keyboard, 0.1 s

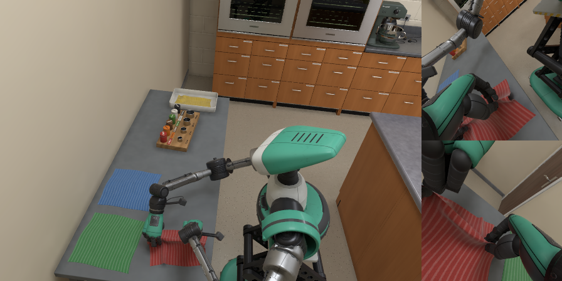R -142 1146 749, -1 100 0, -10 0 -99, 0, tips 14 37 125, 25 49 125, 6 51 126, -10 43 56, -22 42 51. L 16 1101 734, 0 100 0, -9 0 -100, 0, tips 16 -41 123, 23 -56 125, 7 -55 124, -10 -43 56, -22 -42 51. Base. Camera 1190, 4 62 78, 100 -7 0

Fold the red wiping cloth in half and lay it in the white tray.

R> a1 r9 L> r5
